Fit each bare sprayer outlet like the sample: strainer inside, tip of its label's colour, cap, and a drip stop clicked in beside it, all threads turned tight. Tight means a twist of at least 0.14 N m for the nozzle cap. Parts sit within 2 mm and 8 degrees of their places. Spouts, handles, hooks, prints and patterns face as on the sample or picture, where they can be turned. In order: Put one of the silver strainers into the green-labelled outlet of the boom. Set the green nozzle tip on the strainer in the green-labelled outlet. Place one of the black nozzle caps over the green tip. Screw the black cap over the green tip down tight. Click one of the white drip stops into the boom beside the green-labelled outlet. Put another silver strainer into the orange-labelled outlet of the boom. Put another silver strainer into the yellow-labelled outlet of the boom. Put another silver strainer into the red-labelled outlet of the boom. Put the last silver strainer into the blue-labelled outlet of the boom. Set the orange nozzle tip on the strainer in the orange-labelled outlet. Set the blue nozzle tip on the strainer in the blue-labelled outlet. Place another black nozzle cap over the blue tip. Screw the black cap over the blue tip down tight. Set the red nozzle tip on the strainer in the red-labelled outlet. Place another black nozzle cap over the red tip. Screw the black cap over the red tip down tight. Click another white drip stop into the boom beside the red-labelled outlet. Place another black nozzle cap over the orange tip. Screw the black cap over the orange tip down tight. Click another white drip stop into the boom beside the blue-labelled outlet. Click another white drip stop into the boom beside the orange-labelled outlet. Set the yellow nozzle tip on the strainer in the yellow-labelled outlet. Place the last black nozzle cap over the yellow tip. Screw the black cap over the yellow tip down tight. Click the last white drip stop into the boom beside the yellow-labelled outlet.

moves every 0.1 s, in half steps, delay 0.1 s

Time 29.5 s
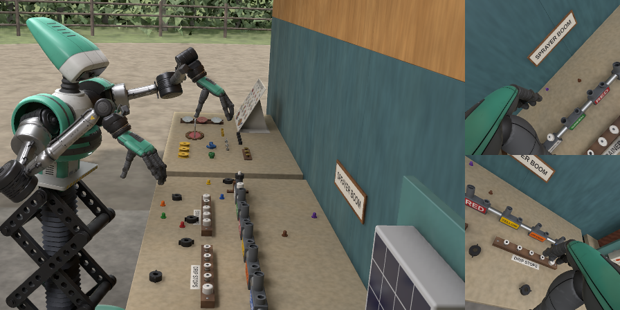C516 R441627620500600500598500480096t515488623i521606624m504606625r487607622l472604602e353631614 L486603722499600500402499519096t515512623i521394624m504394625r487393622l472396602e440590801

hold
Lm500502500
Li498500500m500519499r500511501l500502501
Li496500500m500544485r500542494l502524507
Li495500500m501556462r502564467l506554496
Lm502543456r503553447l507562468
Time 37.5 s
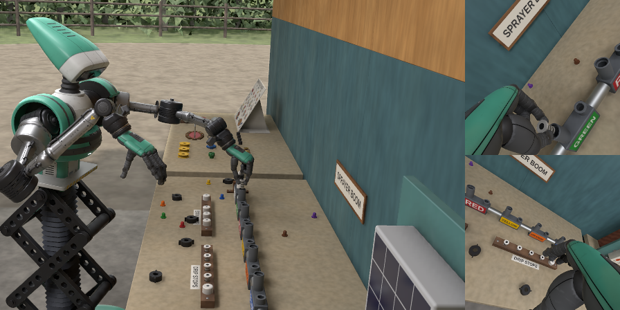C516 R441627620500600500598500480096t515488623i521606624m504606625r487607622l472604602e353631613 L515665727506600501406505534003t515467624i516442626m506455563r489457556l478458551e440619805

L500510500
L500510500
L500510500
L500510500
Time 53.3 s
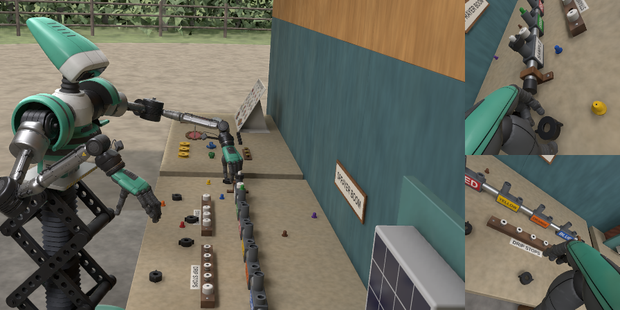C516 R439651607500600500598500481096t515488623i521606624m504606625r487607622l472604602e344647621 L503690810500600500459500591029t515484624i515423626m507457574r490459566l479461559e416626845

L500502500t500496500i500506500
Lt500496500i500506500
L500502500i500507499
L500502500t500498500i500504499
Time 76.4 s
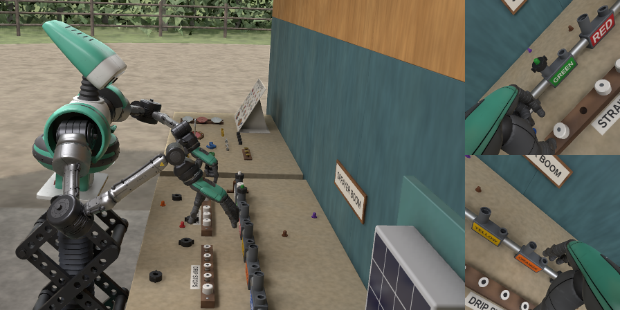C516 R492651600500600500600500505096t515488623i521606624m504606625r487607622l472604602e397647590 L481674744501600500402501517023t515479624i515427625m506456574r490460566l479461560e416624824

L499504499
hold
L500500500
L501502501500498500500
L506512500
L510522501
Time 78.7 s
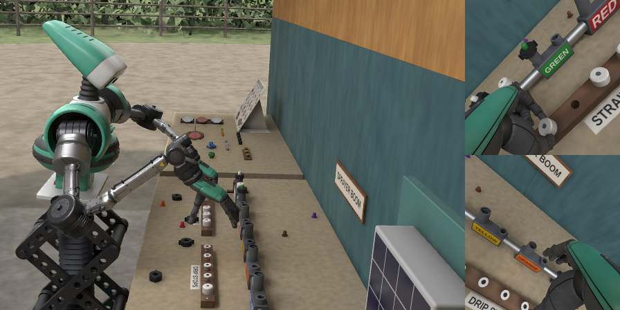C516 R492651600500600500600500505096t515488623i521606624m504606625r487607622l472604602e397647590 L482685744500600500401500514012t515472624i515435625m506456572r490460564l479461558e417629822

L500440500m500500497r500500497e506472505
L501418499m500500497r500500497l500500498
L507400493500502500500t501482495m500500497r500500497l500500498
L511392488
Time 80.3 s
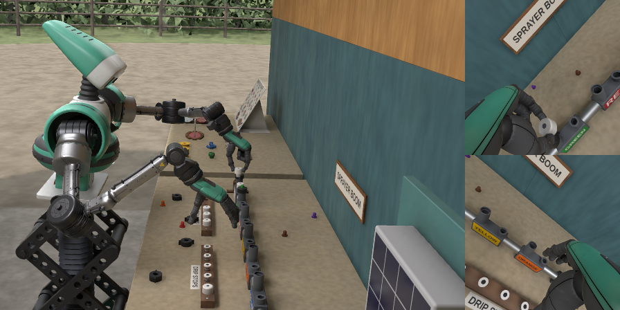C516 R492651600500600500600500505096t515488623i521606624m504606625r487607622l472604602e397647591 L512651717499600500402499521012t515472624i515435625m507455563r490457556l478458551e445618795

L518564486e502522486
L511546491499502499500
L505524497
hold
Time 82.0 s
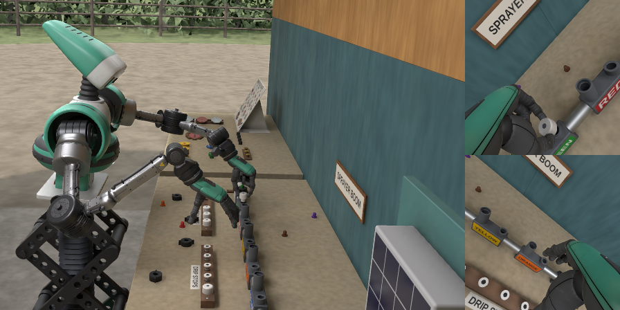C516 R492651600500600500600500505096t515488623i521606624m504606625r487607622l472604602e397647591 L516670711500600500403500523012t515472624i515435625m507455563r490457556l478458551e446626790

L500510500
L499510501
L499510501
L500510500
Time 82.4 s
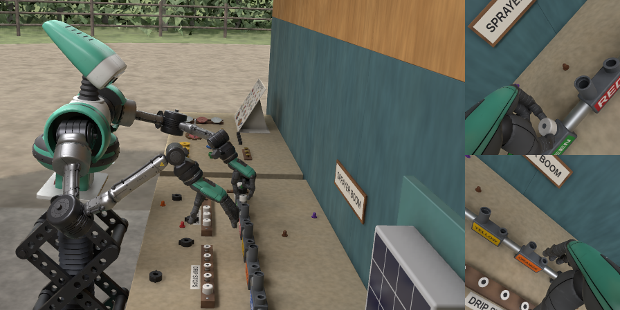C516 R492651600500600500600500505096t515488623i521606624m504606625r487607622l472604602e397647591 L516673711500600500403500523012t515472624i515435625m507455563r490457556l478458551e446627790

L500510500
L500508500
hold
hold
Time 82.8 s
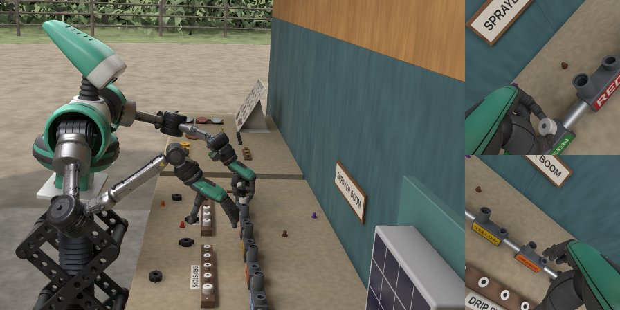C516 R492651600500600500600500505096t515488623i521606624m504606625r487607622l472604602e397647591 L516674711500600499403500523012t515472624i515435625m507455563r490457556l478458551e445627789

hold
L499506501t502474491i504525491l500500501
L499510501t504461482i507537482r500500501
L499514501t505459480i508539479
L500518500t505459479i508540478
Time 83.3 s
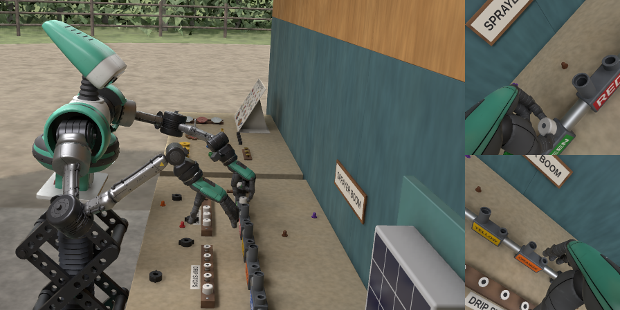C516 R492651600500600500600500505096t515488623i521606624m504606625r487607622l472604602e397647591 L516675711501600499403501523011t515471624i515436625m507455563r490457556l478458551e445628790

L500522500t505459480r500500499
L501526501l500500499
L501530501
L501534501
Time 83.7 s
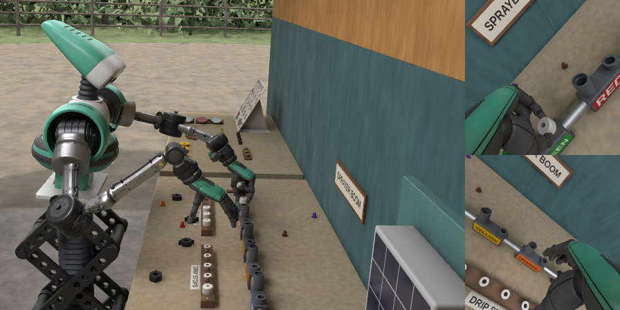C516 R492650600500600500600500505096t515488623i521606624m504606625r487607622l472604602e397647591 L516675711501600499403502523010t515470623i515435625m507455563r490457556l478458551e445628789

L500540503
L500544503
L500548503
L501550501
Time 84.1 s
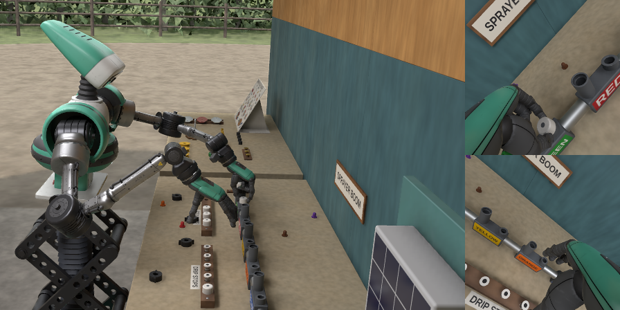C516 R491650600500600500600500505096t515488623i521606624m504606625r487607622l472604602e397647591 L516675711502600499403502523010t514470623i516435625m507455563r490457556l478458551e445629789

L504502501500500503500
L504494501501500501500
hold
hold
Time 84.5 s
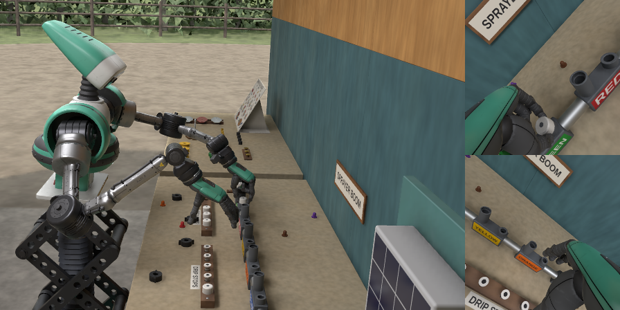C516 R492651600500600500600500505096t515488623i521606624m504606625r487607622l472604602e397647591 L516677711501600499403501523011t513472624i516436625m507455563r490457556l478458550e445629789

L501496501500500500500
hold
L501496501501500501500
L499494501
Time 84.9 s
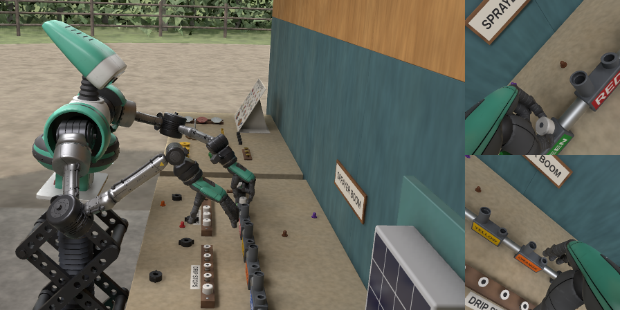C516 R492651600500600500600500505096t515488623i521606624m504606625r487607622l472604602e397647590 L516676711501600499403501523011t514471624i516436625m507455563r490457556l478458550e445629789

L499492501
hold
L499490501
hold
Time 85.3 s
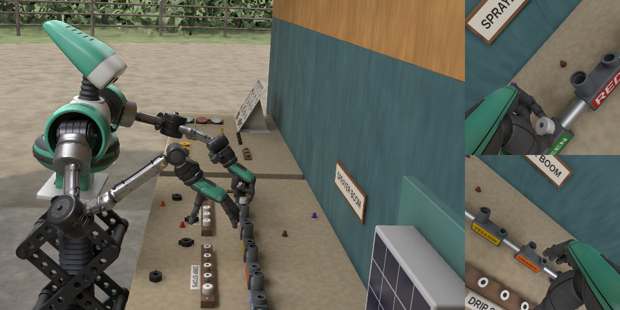C516 R492651600500600500600500505096t515488623i521606624m504606625r487607622l472604602e397647590 L516676711500600500403500523011t514471624i516436625m507455563r490457556l478458550e445629789

hold
Rm500499500
Ri498500500m500488501r500494501l500499500
Ri496500500m500457488r500467498l502482507
Ri495500500m502442464r502438474l505451500
Ri496500500m502454454r502443453l507437475
Rm502478464r503467451l505454453
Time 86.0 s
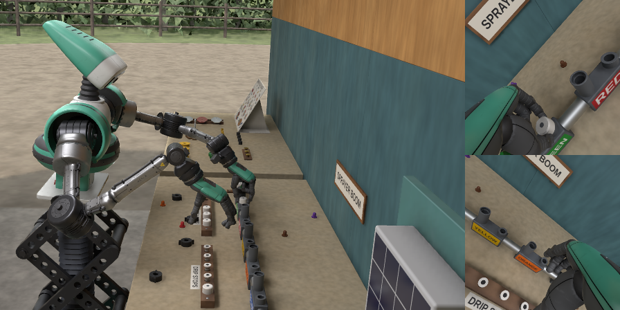C516 R492651600500600500600500505082t515488623i518606624m504565614r487572619l473585609e397647591 L516676711500600500403500523011t514471624i516436625m507455563r490457556l478458550e445629789

Rr502492471l503482460
Rm500498493l500499479
Rm500500495l501500496
R496502502500502500500t500505501i500490501r500501495l501501496 Lt503475491i503524491
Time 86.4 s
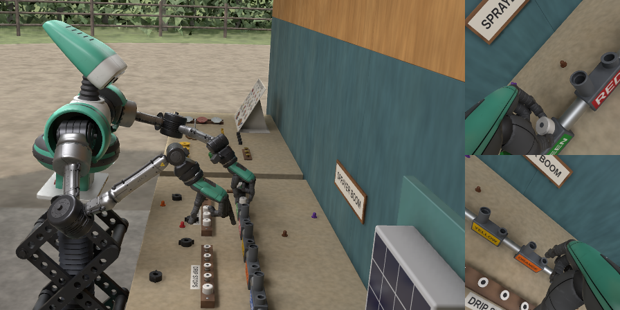C516 R492651600500600500600500505071t515488623i515605624m506543578r490539571l478538563e397647591 L516676711500600500403500523011t514471624i516436625m507455563r490457556l478458550e445629789

R490508505500508500500t500510501i500485501 L499490501t500498500i500502500
R488520508500514500500t500511501i500484501l500501498 Lt500501500i500499500
R486540509500518500500t500513500i500487500r500500499 L499490501t500501500i501498500
R488560508500520500500t500512500i500486500 L497494500t500501499
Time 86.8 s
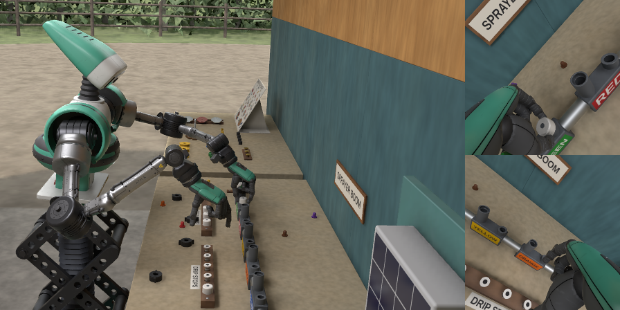C516 R491653601500600500600500500056t515497624i515591625m506544574r490540566l479539560e396648591 L517675711501600500403501523014t514474625i515435625m507455563r490457556l478458550e445628789

R491574508500522500500t500513500i500487500 Li500498500
R493576505500522500500t500513500i500488500 L500494500t501508500i500493500m500501504r500501502l500501501
R496568504500522500500t500512500i500495500 L500480500t501506500i500492500m500500506r500502506l501502505
R497554503500520500500t500510500i500496500 L497458503t501504500i499495500m500500506r500501505l501501504
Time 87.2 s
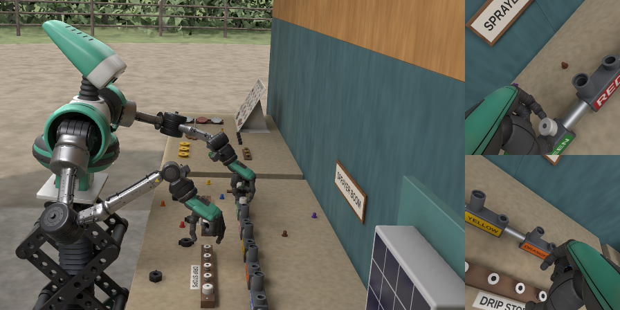C516 R489667602500600500599500484033t515511624i515575625m506544574r490540566l479539560e389655596 L516674711501600500403500523018t514476624i516431625m507455564r490457556l478459551e445628789

R497538503499518499500t500505500i500499500 L495436509i499500500m500500506r500501503l501501506
R499524501499512499500t501510498i501485497m500500499r500500499l500500499 L493422520500498500500m500501505r500502504e501466517
Rt500499500i499499500m500500501r499500500l500499500 L487414539500496500500m500501504l500501504e495460533
Rt500501500i499500500m500500501l500499500 L479416559499494501500e484462548
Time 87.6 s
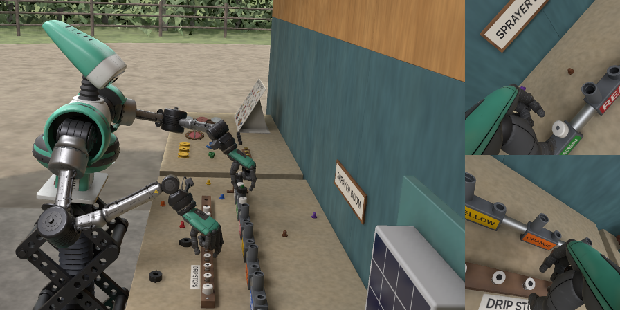C516 R489676603500600500596500472020t515521624i516570625m506544574r490540566l479539560e387659599 L516662713501600500403501523023t515480624i515427625m507456572r490459562l478460557e446623791

R499498501500500500500t501522494i502482494m500500499r500500499l500500499 L476426575500494503500r500500502
R499498501t500500501i500501501m501500500r501500500l500501500 L474438587501494501500l501500501
Rt500506499i500495499 L470450594500494500500m500500501
Rt499489503i498513503m500500501r500500501 L469460598500494500500r500499501
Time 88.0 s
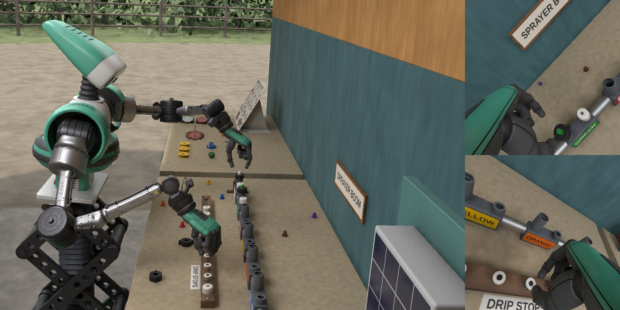C516 R488677603500600500596500472000t516535622i516557622m506543573r490540565l478539559e386659599 L511646728501600500402501519023t515480624i515427625m507457573r490461565l478461559e441617803

Ri499507501l501500500 L469468601500494503500
L468476602500492503500
L466480604501492501500e430484564
L466486604500492500500e423482560
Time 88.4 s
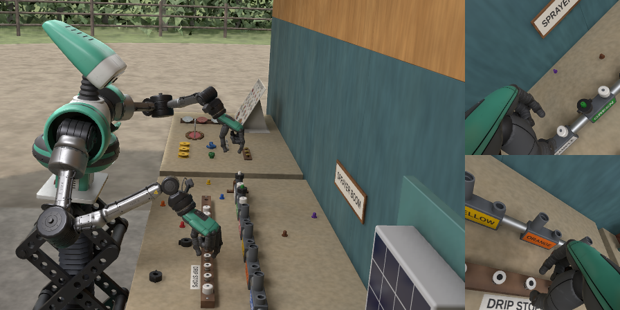C516 R488677603500600500596500472017t515525624i515569625m506543574r490540566l479539559e386659599 L504639748501600500401501514023t515480624i515427625m507457574r490460566l479461560e429615817

L466490604500494500500
L466494604501494501500
L468500605501492501500
L468504605499492501500
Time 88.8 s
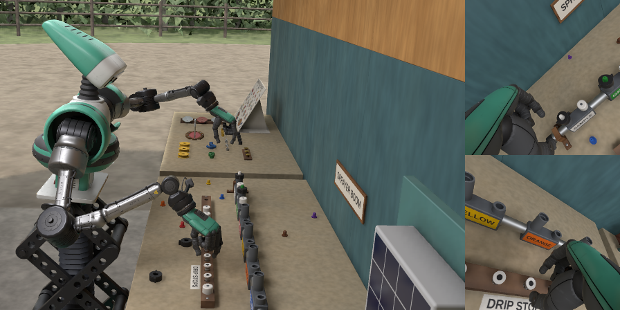C516 R488677603500600500596500472018t515524625i515570625m506543574r490540566l479539559e386659599 L497637770501600500400501509023t515480624i515427625m507457574r490460566l479461560e412612828

L466508604499492501500
L466512604501492501500
L468518602501494501500
L468524602500494500500
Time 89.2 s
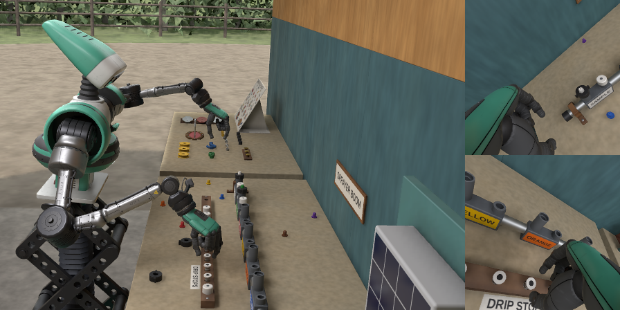C516 R488677603500600500596500472018t515524625i515570625m506543574r490540566l479539559e386659599 L490639792500600500400500503023t515480624i515427625m507457574r490460566l479461560e393609834

L469530601500494500500
L471534592500494500500
L475534579500494500500
L480532562501494501500
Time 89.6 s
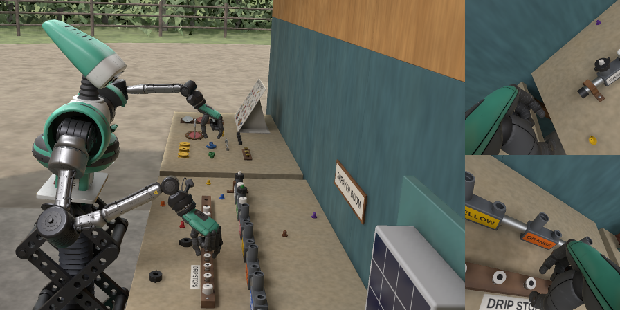C516 R488677603500600500596500472018t515524625i515570625m506543574r490540566l479539559e386659599 L484645813501600500400501499023t515480624i515427625m507457574r490460566l479461560e377604835

L486526543e480500498
L493518526500498500500
hold
hold
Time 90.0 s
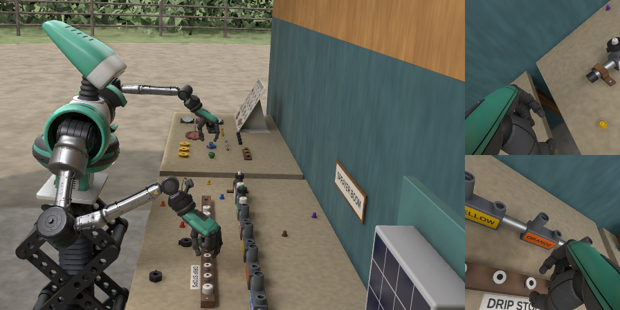C516 R488677603500600500596500472018t515524625i515570625m506543574r490540566l479539559e386659599 L480650823500600500400500496023t515480624i515427625m507457574r490460566l479461560e372603835

L499500499
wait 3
R499500499
hold
R500500500 L500498500
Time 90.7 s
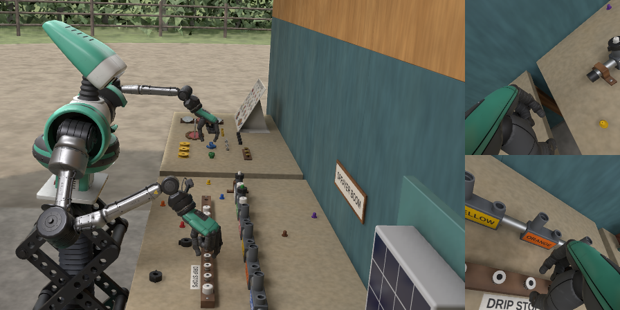C516 R488677603500600500596500472018t515524625i515570625m506543574r490540566l479539559e386659599 L480651823500600500400500496023t515480624i515427625m507457574r490460566l479461560e372603835

hold
hold
R504514498
R507526498
R506536500
